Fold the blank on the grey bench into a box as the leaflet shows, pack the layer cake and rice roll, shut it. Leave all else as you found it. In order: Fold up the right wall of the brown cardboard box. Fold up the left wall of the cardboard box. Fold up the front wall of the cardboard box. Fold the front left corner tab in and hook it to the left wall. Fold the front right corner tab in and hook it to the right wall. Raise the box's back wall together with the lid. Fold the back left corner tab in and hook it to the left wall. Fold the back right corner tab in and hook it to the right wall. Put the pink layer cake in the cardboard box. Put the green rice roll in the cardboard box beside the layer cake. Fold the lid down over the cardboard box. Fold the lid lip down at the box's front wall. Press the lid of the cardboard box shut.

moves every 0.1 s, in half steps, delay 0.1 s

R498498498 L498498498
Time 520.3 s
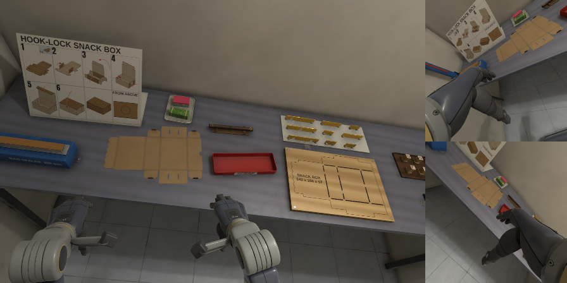C555 R531673302500600500483500598096t515488623i521606624m504606625r487607622l472604602e563676229 L445674299500600500518500402096t515512623i521394624m504394625r487393622l472396602e453678219

B502502494
B506509480
L498500498 B512517462
B517523448
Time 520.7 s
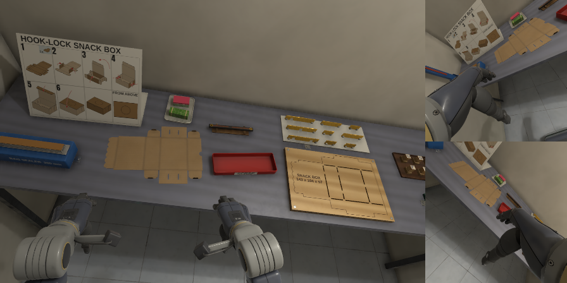C555 R535673300500600500491500600096t515488623i521606624m504606625r487607622l472604602e562676226 L449674303499600500510500400096t515512623i521394624m504394625r487393622l472396602e451678222

B519525441
B519525441
B516522449
B511516463
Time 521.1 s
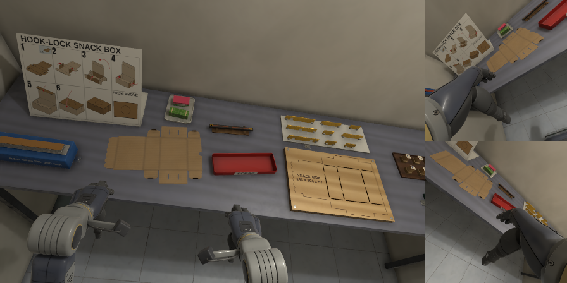C555 R540673294500600500506500600096t515488623i521606624m504606625r487607622l472604602e556676215 L456674310500600500495500400096t515512623i521394624m504394625r487393622l472396602e447678231

B505507481
hold
hold
hold
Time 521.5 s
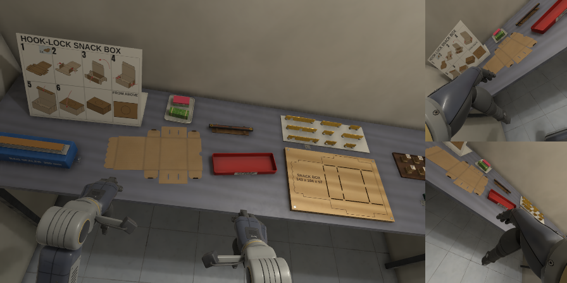C555 R543673292500600500509500600096t515488623i521606624m504606625r487607622l472604602e555676213 L459674311500600500491500400096t515512623i521394624m504394625r487393622l472396602e446678232

hold
hold
hold
hold
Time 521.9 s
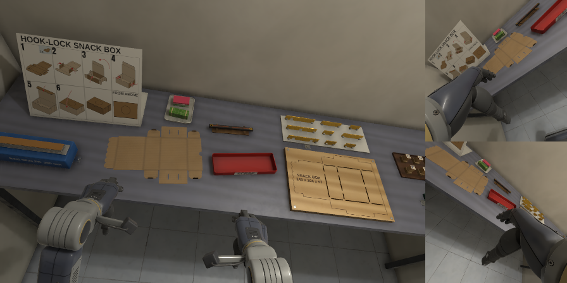C555 R542673293500600500509500600096t515488623i521606624m504606625r487607622l472604602e555676213 L459674311500600500491500400096t515512623i521394624m504394625r487393622l472396602e446678232

hold
hold
Lr500504501
Li501500500m501500500r500524499l501512505
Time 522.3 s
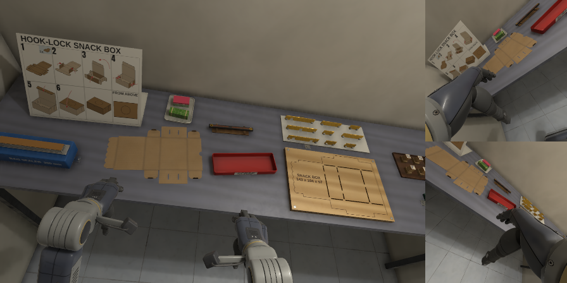C555 R543673292500600500509500600096t515488623i521606624m504606625r487607622l472604602e555676213 L459674311500600500491500400096t515512623i521394624m504394625r487394622l472396602e446678232

Li502500500m502500500r501558481l505543504
Lr502560455l507563481
Li502500500r502539450l505551457
Ll503524457
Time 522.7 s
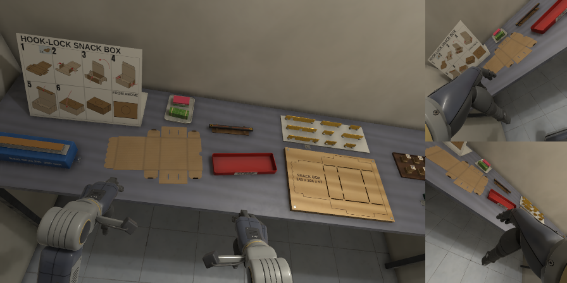C555 R542673292500600500509500600096t515488623i521606624m504606625r487607622l472604602e555676213 L459674311500600500491500400096t515512623i523394624m506394625r489459582l478459587e446678232

Lr501501488
Ll500499491
Lr501500498
Ri499500500m500490500r500497501 Lr500500498l500499497
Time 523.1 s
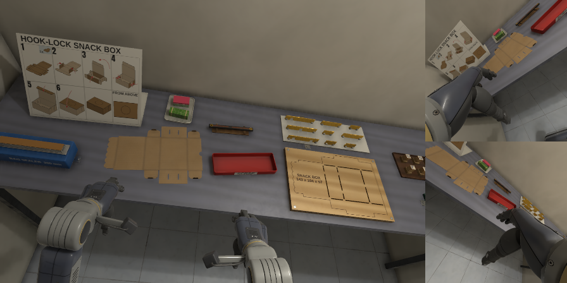C555 R542673292500600500509500600096t515488623i521606624m504606625r487607622l472604602e555676213 L459674311500600500491500400096t515512623i524395624m506394625r490460570l478462561e446678232

Ri497500500m500466493r500476499l501488505 Lr500500496
Ri495500500m501445471r501442481l505457504
Ri495500500m502450457r502439455l507437481
Rm502472461r502461450l505449456
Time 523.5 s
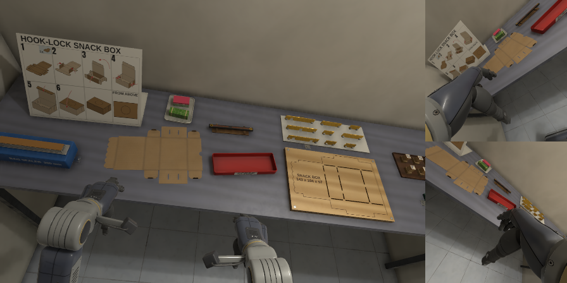C555 R542673292500600500509500600075t515488623i517605624m505552600r488551604l476562606e555676213 L459674311500600500491500400096t515512623i524395624m506394625r490460566l478461560e446678232

Rm501491479l503476457
Rm501498492r501499488
Rm500500494l500501491
Rr501500498l500501497
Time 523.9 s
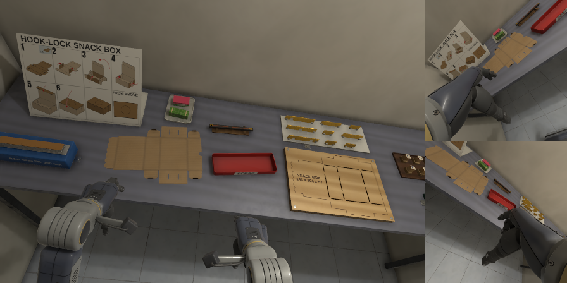C555 R542673292500600500509500600072t515488623i515605624m506544576r490540570l478538561e555676213 L459674311500600500491500400096t515512623i524395624m506394625r490460566l478461560e446678232

Rm500500497r500500498l500501497
Rr500501496 L498498499
L500494502501500498500
Rr500500498 L506486509505500495500
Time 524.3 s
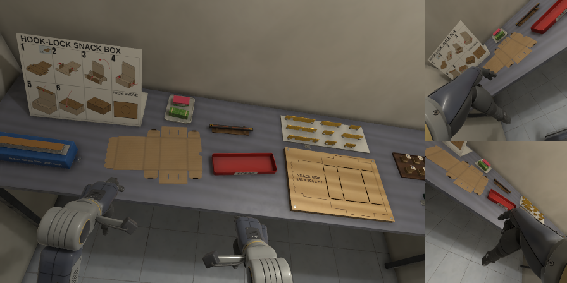C555 R542673292500600500509500600072t515488623i515605624m506544574r490540567l478539560e555676213 L459674312500600500491500400096t515512623i524395624m506394625r490460566l478461560e446677233

L514476515508500492500e498496517
L521464519511498487500e496496526
L525454525514498484500e497494530
L530444529516500481500e497490536
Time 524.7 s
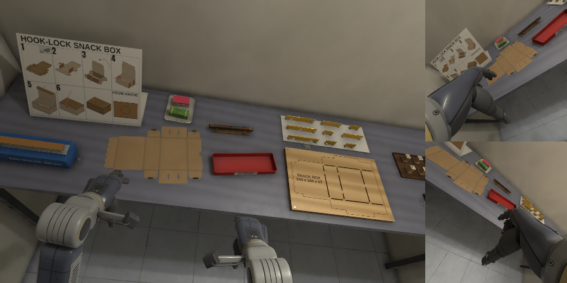C555 R542673292500600500509500600072t515488623i515605624m506544574r490540566l478539560e555676213 L464666316509599508492509401096t515512623i524395624m506394625r490460566l478461560e446676237

L536434534519500479500e494488543
L538424536521500476500e492488548
L539416533522500474500e487486553
L539412531524502473500e481484556
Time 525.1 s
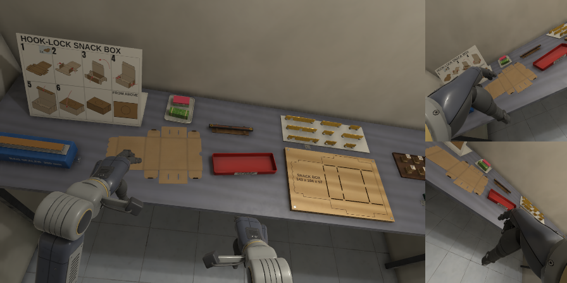C555 R542673293500600500509500600072t515488623i515605624m506544574r490540566l478539560e555676213 L475648326528593525496527404096t515512623i524395624m506394625r490460566l478461560e444673248

L540410529524504473500e476482560
L539410525522504474500e469478564
L536414520520504474500e463476565
L535424516519506477500e455476565
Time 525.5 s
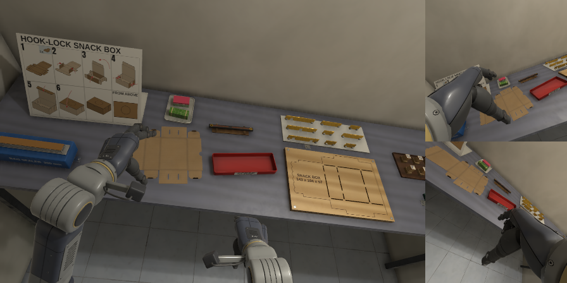C555 R542673293500600500509500600072t515488623i515605624m506544574r490540566l478539560e555676213 L483631332543583536499541409096t515512623i524395624m506394625r490460566l478461560e438669261

L533434514515508480500e448474565
L530450511510510483500e442470562
L529468509507510488500e434470558
L528490511502510493500e431466553
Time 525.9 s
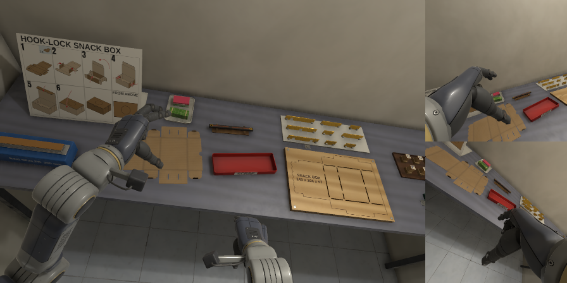C555 R542673293500600500509500600072t515488623i515605624m506544574r490540566l478539560e555676213 L492619335555573540499549413096t515512623i524395624m506394625r490460566l478461560e426662275

L526510514496512499500e430462549
L521530519491512504500e431456546
L513548526484508508500e432450542
L498562532479506514500e435446535
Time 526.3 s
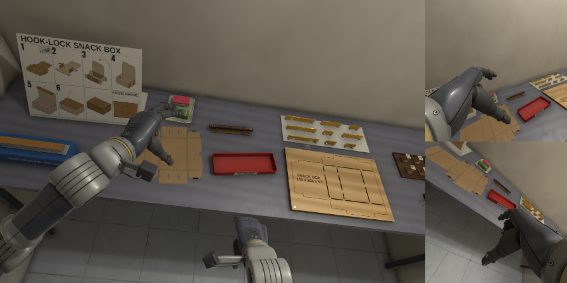C555 R542673292500600500509500600072t515488623i515605624m506544574r490540566l478539560e555676213 L497626339555578531491542410096t515512623i524395624m506394625r490460566l478461560e411653285

R498498499 L483568537477502514500e438442530
L468568543475498515500e440440526
L452564547475492515500e447440520
L440558548476488512500e450444513
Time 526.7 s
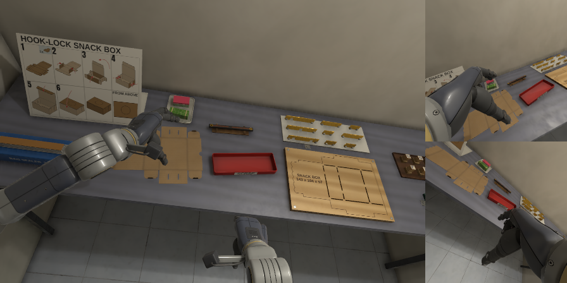C555 R542673293500600500509500600072t515488623i515605624m506544574r490540566l478539560e555676213 L490642349545588516489523403096t515512623i524395624m506394625r490460566l478461560e398640291

L434550548478486510500e454450508
L433538544481486507500e462452506
L435528537483486506500e468458502
L444522531486486503500e475468500
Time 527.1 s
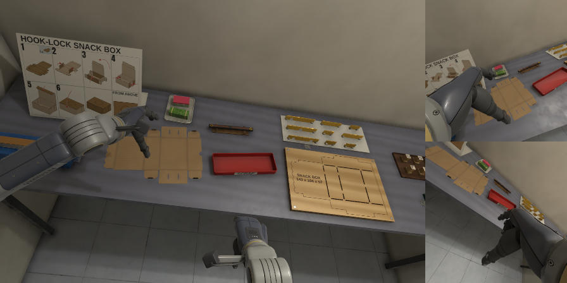C555 R542673293500600500509500600072t515488623i515605624m506544574r490540566l478539560e555676213 L476651358539592507499508400096t515512623i524395624m506394625r490460566l478461560e389629292

L455516524490488502500e484476500
L467508515494492501500e487484499
L481502507498496500500e494492500
L492500500
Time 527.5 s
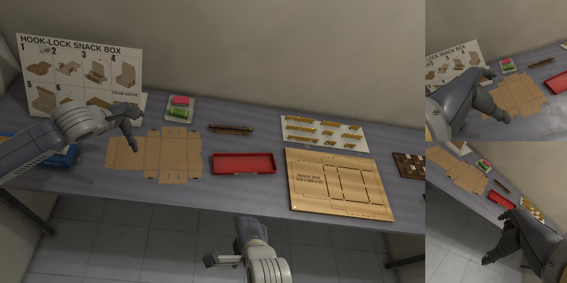C555 R542673293500600500509500600072t515488623i515605624m506544574r490540566l478539560e555676213 L468654363538593504505503400096t515512623i524395624m506394625r490460566l478461560e385626292

hold
hold
L500498498
hold
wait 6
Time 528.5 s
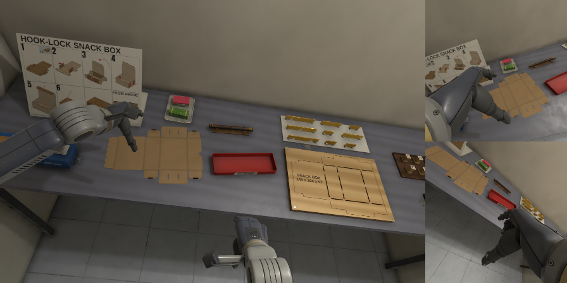C555 R542673293500600500509500600072t515488623i515605624m506544574r490540566l478539560e555676213 L468654362537593505505503400096t515512623i524395624m506394625r490460566l478461560e385626292

R497498503t500501500i500498501 Lt500499500i500501500m500501500
R488494524499498502500t500509502i500485502 L500502500t500491501i500512501m500509500
R479490547497496505500t500511501i500483499 L503504503t500489501i500515501m500512500
R474490558496496507500t500514500i500487497 L505508505t500485501i500513500m500512500
R474488560496498507500t500512495i500490487 L507508504t500488500i500510500m500512500
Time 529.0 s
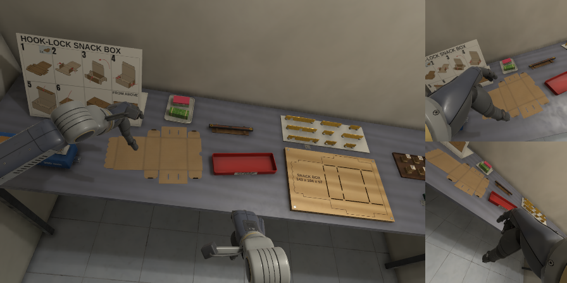C555 R539672300497600498507502600054t515497625i515589625m506544574r490540566l478539560e558672222 L469655363537593505505503400083t515503624i524407625m506403625r490460566l478461560e386626292

R474488560498498507500t500511490i501489484 L507506502t500490500i500505500m500511500
R474488558498496507500t500512483i500493488 L504504501i500504500m500505500
R473488556498496507500t500507489i500497493e505468552 L504506501i500501500m501500500
R474488558498496507500t500505492i500499498 L505506503t500493500i500504500m500501500r500500499l501500499
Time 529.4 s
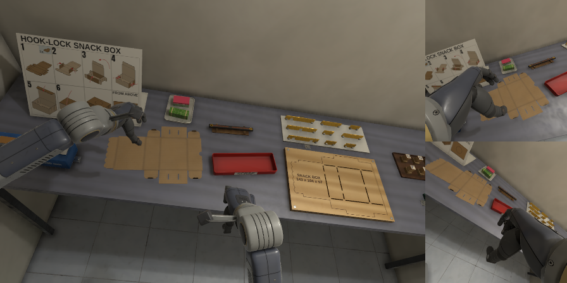C555 R534670313492600494504506600033t516513612i516578609m506544574r490540566l478539560e559665235 L471656364537593505505503400062t515491624i524415625m506414625r490460566l478461560e388627292

R474490558498496507500t499501500i500498499r500500499 L505506503t499500500i500501500m500501500r500499500l501500500
R474490558498496509500t500506499i501494499m500500498r500500498l501500498 L505508503t500496500i500503500m500503500r500500499
R476488558498498507500t500501499i500501500m500500501r499500500l501500500 L507506502t500503500i500499500r500500501
R476488558498498507500i500502500m500500501r500500501 L507506502m500501500
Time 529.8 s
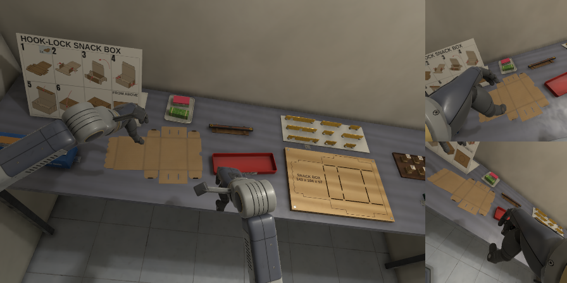C555 R528668326486599491501509600026t515517609i516574607m506544573r490540565l479539559e558659247 L472658365537593504505503400057t515488624i524417625m506415625r490460566l479461559e390627293

R474488558498496507500m500500501r500500501l500500501 L505506503
R474488558498496507500i500501500 L505506503t500501500
R474488558498496507500 L505506503
R474488558498496507500e479462547 L505506503
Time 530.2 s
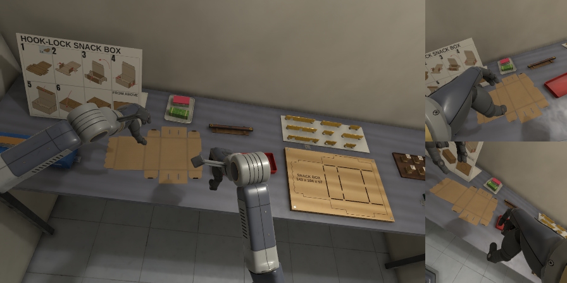C555 R523665340481597488498512599029t516516607i516578607m506544574r490540566l479539559e553652258 L474660367538593504505503400060t515491624i524416625m506416625r490460567l479461560e392628293

R474488558498498507500 L505506503
R477490553498498507500 L505504503
R483492531 L502502501
R494496508
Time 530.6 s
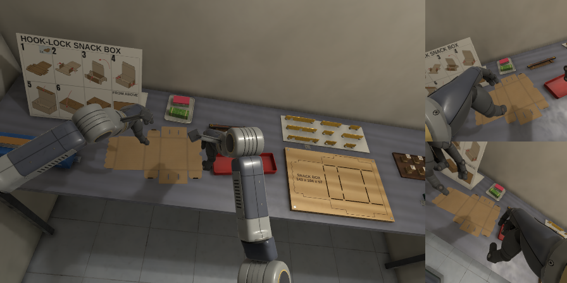C555 R517663352476596485494515599029t516516607i516578607m506544574r490540566l479539559e548645266 L475661368537593504505503400060t515491624i524416625m506416625r490460567l479461560e394628293

R500498498
hold
hold
hold
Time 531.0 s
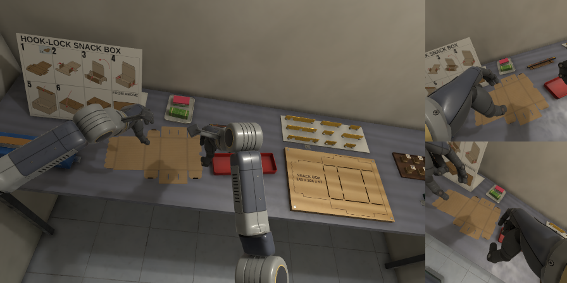C555 R517663352477596485495514599029t516516607i516578607m506544574r490540566l479539559e548645266 L475661368537593505505503400060t515491624i524416625m506416625r490460567l479461560e394628293

R497498497 L497498497
hold
hold
L497498497
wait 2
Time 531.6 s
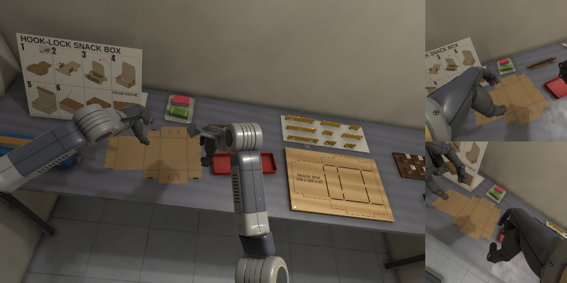C555 R517663352477596485495514599029t516516607i516578607m506544574r490540566l479539559e548645266 L475661368537593505505503400060t515491624i524416625m506416625r490460567l479461560e393628293

R499502496 L500500498
R499510496e499508502 L500508498e504506501
R500522498e499520502 L499522496e504520501
R498532499e499532502 L497534497e504534501
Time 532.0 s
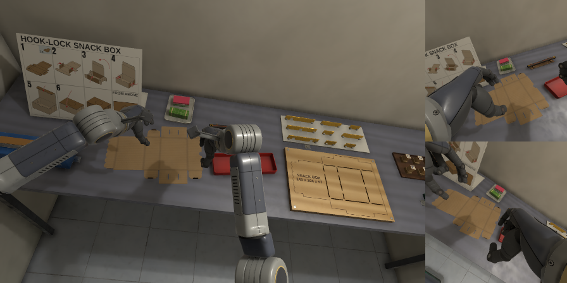C555 R517666352477596485495514599029t516516607i516578607m506544574r490540566l479539559e548648266 L475664368537593505505503400060t515491624i524416625m506416625r490460567l479461560e393630293

R498542499e497540503 L498542499e504544501
R498548499e496546501 L498548499e504548501
R499546496e498546500 L500546498e504546501
R499544496e498544500 L499544496e504546501
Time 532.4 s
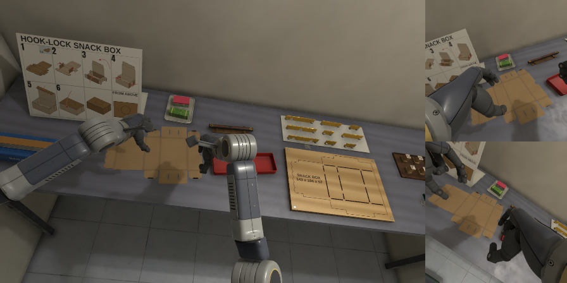C555 R517676352477596485495514599029t516516607i516578607m506544574r490540566l479539559e548658266 L475674368537593504505503400060t515491624i524416625m506416625r490460567l479461560e393640293

R500542498e499540502 L499540496e504544501
R498540499e497540503 L497540497e504542501
R498538499e497540503 L498540499e504540501
R497538497e497540503 L498540499e506542500
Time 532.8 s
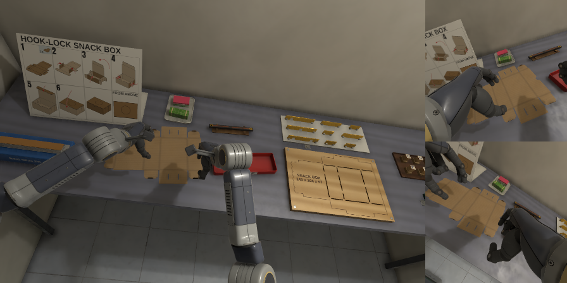C555 R517687352477596485495514599029t516516607i516578607m506544574r490540566l479539559e548667266 L475685368537593505505503400060t515491624i524416625m506416625r490460567l479461560e393650293

R499536496e499538502 L500536498e506540500
R500538498e499538502 L499538496e504540501
R500538498e499538502 L499538496e504540501
R498538499e499538502 L498538499e504542501
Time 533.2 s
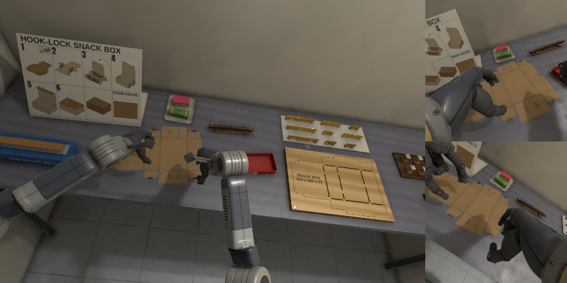C555 R517695352477596485495514599029t516516607i516578607m506544574r490540566l479539559e548676266 L475693368537593505505503400060t515491624i524416625m506416625r490460567l479461560e393659293

R498538499e499540502 L498538499e506542500
R500540498e497542503 L500542498e504542501
R500536498e497540503 L500538498e504540501
R500528498e499534504 L500528498e504536501
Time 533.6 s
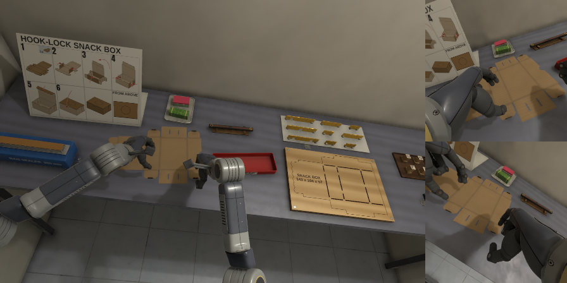C555 R517704352477596485495514599029t516516607i516578607m506544574r490540566l479539559e548685266 L475702368537593505505503400060t515491624i524416625m506416625r490460567l479461560e393668293

R497514497 L497514497e502522501
R497504497 Le504510501
Lr500500499
hold
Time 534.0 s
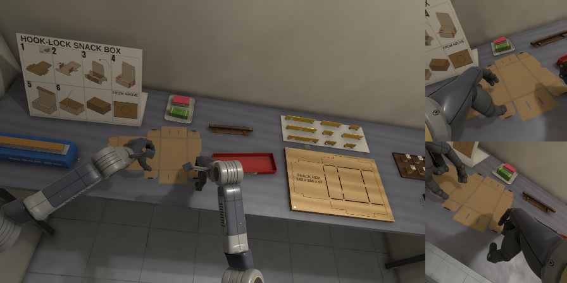C555 R517705352477596485495514599029t516516607i516578607m506544574r490540566l479539559e548687266 L475703368538593505505503400060t515491624i524416625m506416625r490460567l479461560e393671293

hold
hold
R500514500 L500524498
R500526500 L502548500
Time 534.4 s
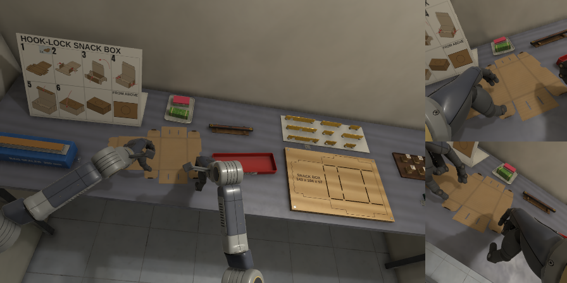C555 R517708352477596485495514599029t516516607i516578607m506544574r490540566l479539559e548688266 L475707368537593505505503400060t515491624i524416625m506416625r490460566l479461560e393672293

R500532500 L500550500
R500528500 L500534498500500500500
R500516498 L497518497
R500504498
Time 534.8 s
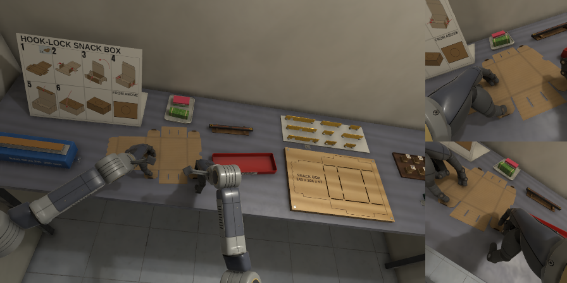C555 R517713352477596485495514599029t516516607i516578607m506544574r490540566l479539559e548691265 L475713368537593505505503400060t515491624i524416625m506416625r490460566l479461560e394676292

hold
L500506498
R498500499 L500504498
R498512499 L499498496506500500500e496498501
R499522496 L500494492513500501500e485494500
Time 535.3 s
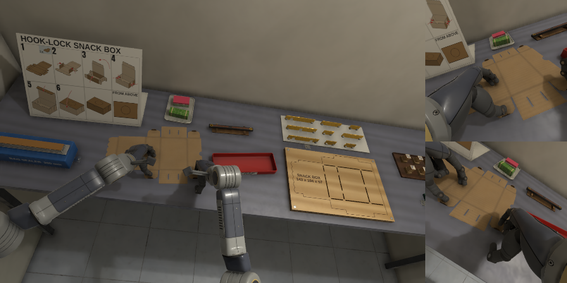C555 R517713353477596485495514599029t516516607i516578607m506544574r490540566l479539559e548692264 L475713368537593506505504400060t515491624i524416625m506416625r490460566l479461560e393676292

R500516494 L499494490511500501500e489500499
R499504490 L499496490
R498500486 L499496488
R497500482 L498498484
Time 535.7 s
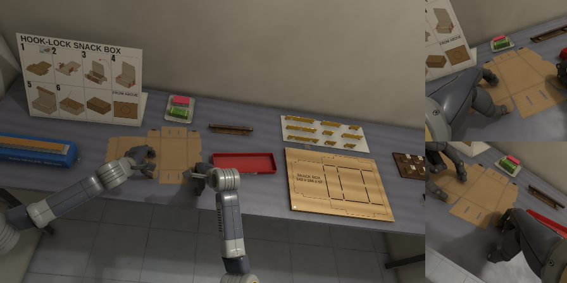C555 R517716351477596485495514599029t516516607i516578607m506544574r490540566l479539559e548694263 L476712366537592511505510401060t515490624i524416625m506416625r490460566l479461560e391676292

R495498474500502500500 L496498478500502500500
R493498467 L494498470
R491498457500504500500 L493498463500504500500
R490500451 L491500457
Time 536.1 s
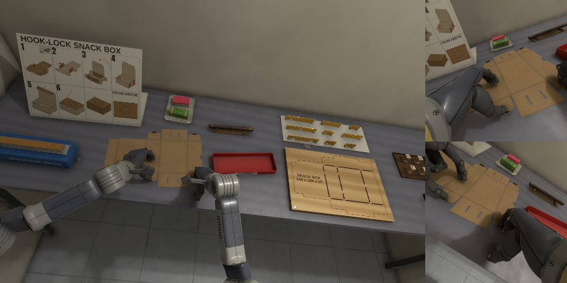C555 R517716346476596486496514599029t516516607i516578607m506544574r490540566l479539559e550698258 L475712361537592511504510401060t515490624i524416625m506416625r490460566l479461560e387677291

R490498447500504500500e513522470 L490500453500504500500e473504492
R490498447498506500500 L492498453500506500500e476502494
R490500447498506500500 L492498454500506500500e478504493
R489500447500504500500 L492500454e480506493
